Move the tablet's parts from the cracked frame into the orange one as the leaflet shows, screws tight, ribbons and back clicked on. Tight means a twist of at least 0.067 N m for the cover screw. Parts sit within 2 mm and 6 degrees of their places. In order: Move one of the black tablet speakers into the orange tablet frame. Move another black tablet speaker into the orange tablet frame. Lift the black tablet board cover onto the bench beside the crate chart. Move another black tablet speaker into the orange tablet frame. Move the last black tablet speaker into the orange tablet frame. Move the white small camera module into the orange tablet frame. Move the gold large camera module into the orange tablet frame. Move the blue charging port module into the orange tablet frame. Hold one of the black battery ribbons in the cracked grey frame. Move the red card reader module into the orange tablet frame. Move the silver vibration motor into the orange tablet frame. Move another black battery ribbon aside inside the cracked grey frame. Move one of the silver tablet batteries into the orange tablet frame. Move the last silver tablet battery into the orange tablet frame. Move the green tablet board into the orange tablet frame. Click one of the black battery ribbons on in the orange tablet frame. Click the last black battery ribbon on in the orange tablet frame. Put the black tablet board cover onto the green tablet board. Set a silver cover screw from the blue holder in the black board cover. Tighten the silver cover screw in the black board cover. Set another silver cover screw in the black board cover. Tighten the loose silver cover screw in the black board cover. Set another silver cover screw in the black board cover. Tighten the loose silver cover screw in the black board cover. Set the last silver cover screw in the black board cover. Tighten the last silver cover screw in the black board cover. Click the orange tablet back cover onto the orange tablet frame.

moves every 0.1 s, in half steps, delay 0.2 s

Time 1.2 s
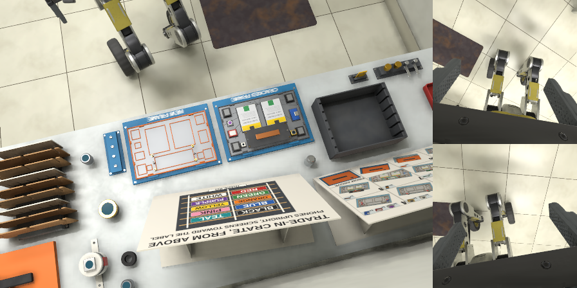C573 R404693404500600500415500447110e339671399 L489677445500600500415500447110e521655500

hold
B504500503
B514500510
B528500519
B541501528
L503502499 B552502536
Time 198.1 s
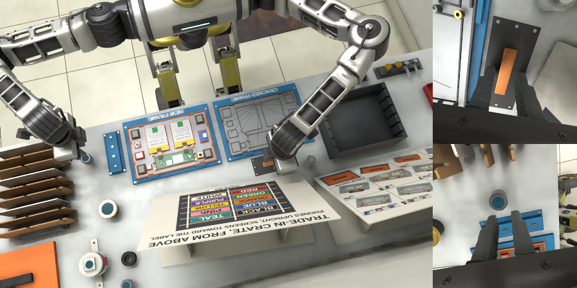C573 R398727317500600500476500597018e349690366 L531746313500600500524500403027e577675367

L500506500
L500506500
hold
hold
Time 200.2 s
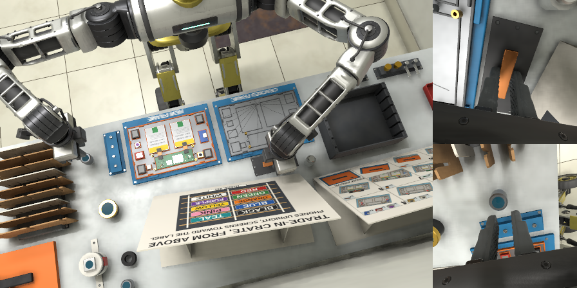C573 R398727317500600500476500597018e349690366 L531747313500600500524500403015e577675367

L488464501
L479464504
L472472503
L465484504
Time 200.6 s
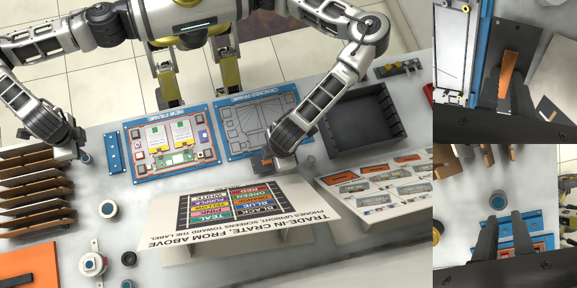C573 R398727317500600500476500597018e349690366 L529740314500600500524500403015e576671367

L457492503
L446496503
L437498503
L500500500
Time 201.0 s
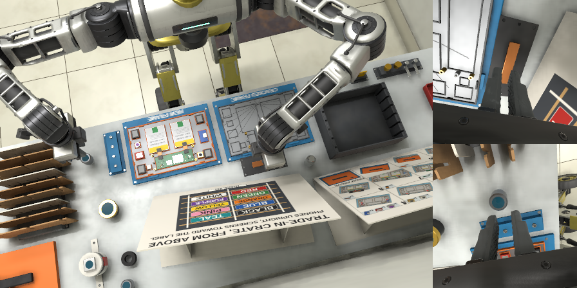C573 R398727317500600500476500597018e349690366 L518737314500600500524500403010e571669364

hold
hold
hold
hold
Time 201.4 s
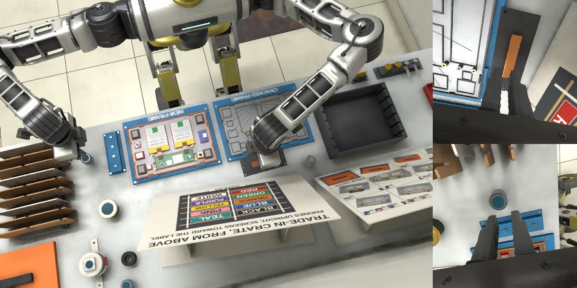C573 R398727317500600500476500597018e349690366 L520737314500600500524500403010e571670364

L503502499500500500517
L505504498502500501500
L510510493506498501500
L515514491512498503500
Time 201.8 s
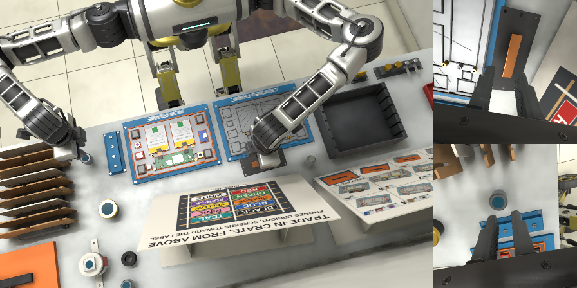C573 R398727317500600500476500597018e349690366 L520737314499600500524500403027e571670364

L517518492514496504500
L512518497512496503500
L504518500512498503500
L500516500
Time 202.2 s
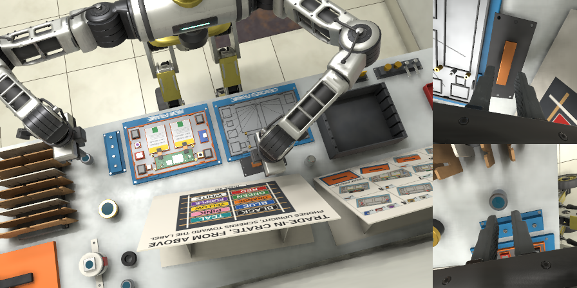C573 R398727317500600500476500597018e349690366 L523741313497600509526509404027e571673362

L500516500
L499512502
L499506502
hold
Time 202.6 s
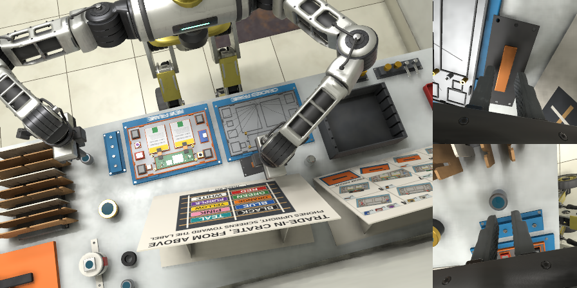C573 R398727317500600500476500597018e349690366 L523744313496599512526513404027e570676361

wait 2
L502502501
L503506499
L502508501
L502510501
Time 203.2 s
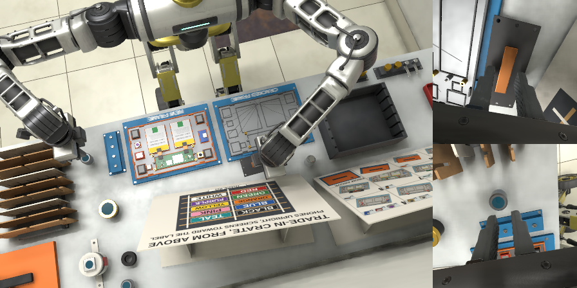C573 R398727317500600500476500597018e349690366 L523745313496599512526512404027e571676361

L499510502
L499508502
L499506502
L500504500
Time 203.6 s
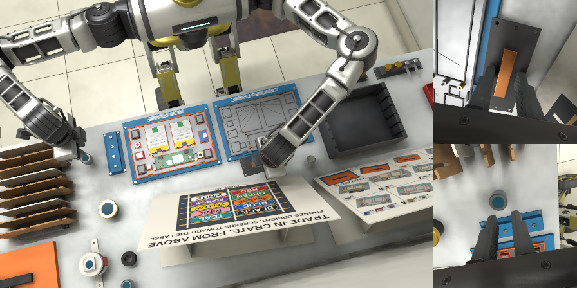C573 R398727317500600500476500597018e349690366 L523747313496599512526512404027e571677361

hold
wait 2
L500502500500500500482
hold
hold
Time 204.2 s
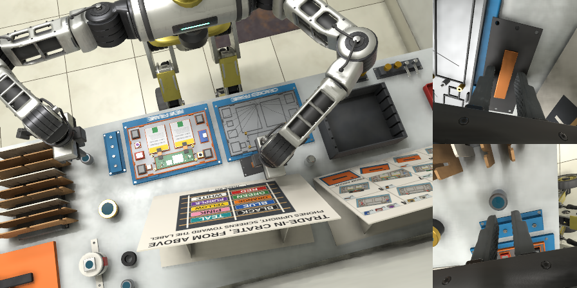C573 R398727317500600500476500597018e349690366 L524747313496599511526512404016e571677361

hold
L498502505503498499494
hold
hold
L498502505502498501500
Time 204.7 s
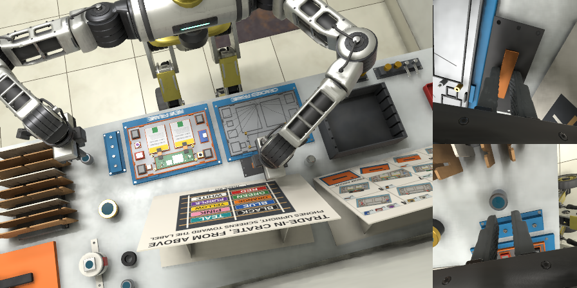C573 R398727317500600500476500597018e349690366 L524747313497599511526512404015e570677361

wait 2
L498500504
L498496504
L499490502
L500484500500498500500
L499482497495500498500
L499482497489504495500
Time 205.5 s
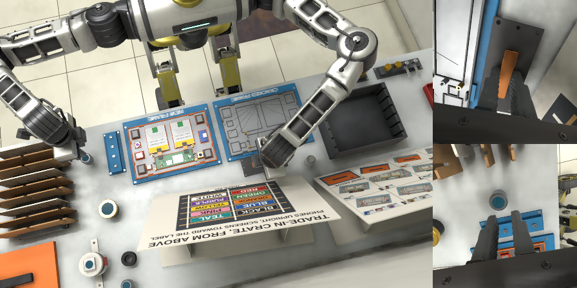C573 R398727317500600500476500597018e349690366 L523745313496599511526512404015e571676361

L499480497486504496500
L497480497488502497500
L496486498492502499500
L496488500495502498500
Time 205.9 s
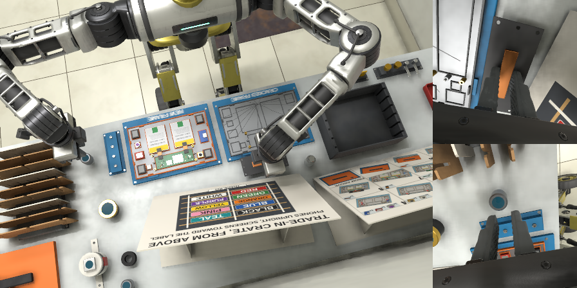C573 R398727317500600500476500597018e349690366 L523741312499600503525503403015e572673363

L499494502496500498500
L500498500
hold
hold
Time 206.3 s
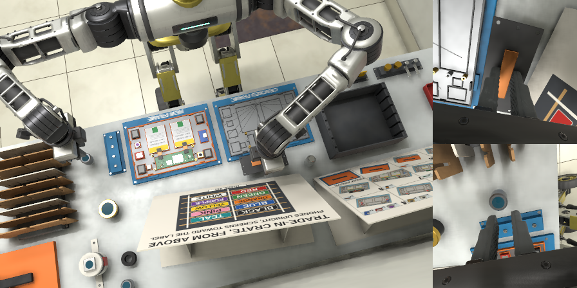C573 R398727317500600500476500597018e349690366 L523740312500600500524500403015e572672363

hold
L489500500e491492496
L477500498
L461498494
L453496492
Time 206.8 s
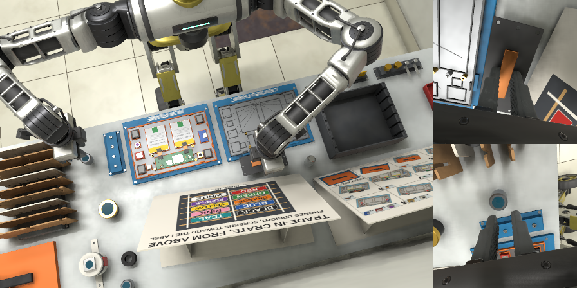C573 R398727317500600500476500597018e349690366 L521740312500600500524500403015e570671362

L449496493
L449496493
L448498494
L447500496
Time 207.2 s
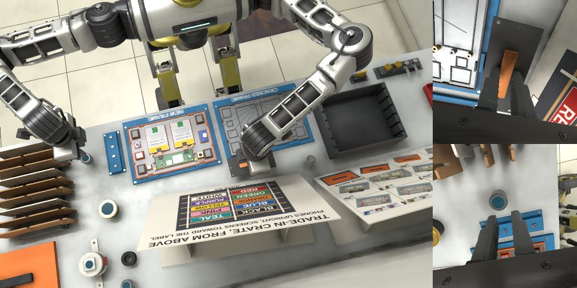C573 R398727317500600500476500597018e349690366 L511739311501600500524500403015e563671357

L447500496
L446502498
L446500503
L444500504
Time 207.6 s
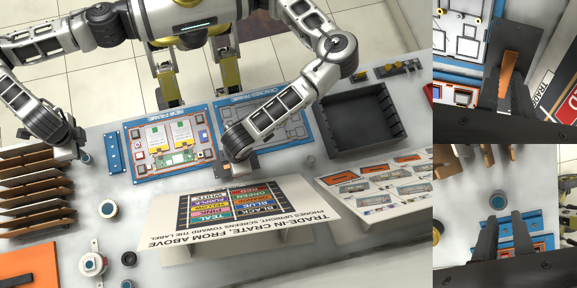C573 R398727317500600500476500597018e349690366 L500739310501600500524500403015e554671353

L441498505
L440500508
L441498511e454494491
L441498511
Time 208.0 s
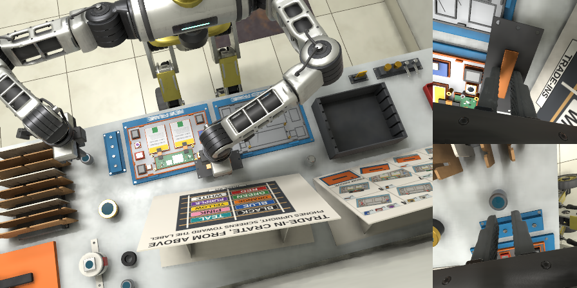C573 R398727317500600500476500597018e349690366 L486739311501600500524500403015e545671350

L441500511
L443502514
L448502514
L451500511
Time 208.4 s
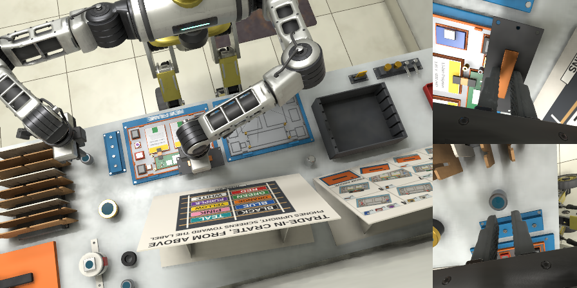C573 R398727317500600500476500597018e349690366 L475739313501600500524500403015e535671348

L454500510
L459500508
L469500506
L477500503
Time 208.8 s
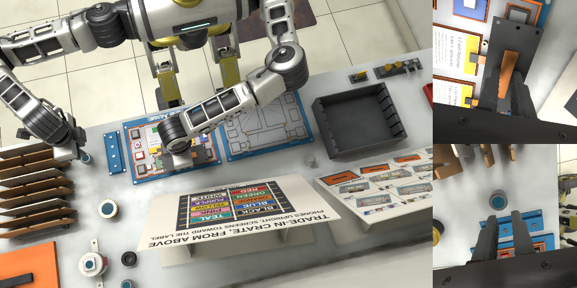C573 R398727317500600500476500597018e349690366 L464739316501600500524500403015e527672347

L482504501
L487506501
L491506500
L496504500
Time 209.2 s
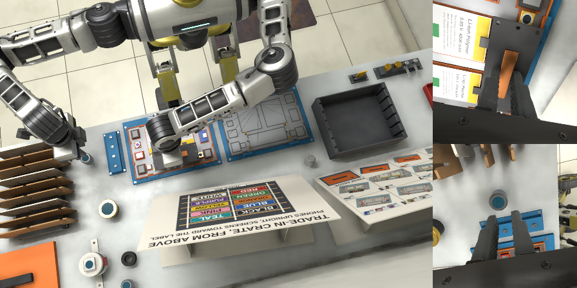C573 R398727317500600500476500597018e349690366 L459740316500600500524500403015e523672347

hold
hold
hold
hold
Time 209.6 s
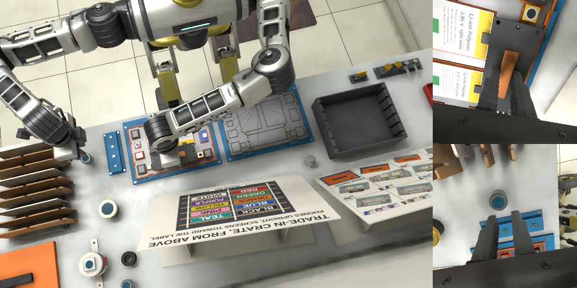C573 R398727317500600500476500597018e349690366 L459741316500600500524500403015e522673347

L500502500
hold
L500504500
L500504500
L500504500
hold
